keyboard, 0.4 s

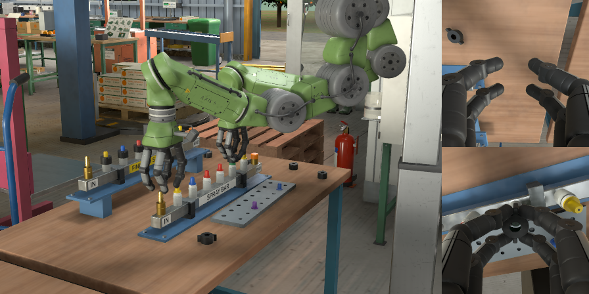R 37 510 1829, 0 100 0, 68 0 73, 4, tips 19 -10 146, 18 11 146, -18 11 145, -18 -11 146. L -129 430 1300, 0 100 0, -50 0 -87, 28, tips 18 22 147, 18 -22 146, -18 -22 147, -18 22 147. Base. Camera 633, 0 26 97, 100 0 0

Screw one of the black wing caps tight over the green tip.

R> f14 s1 x4
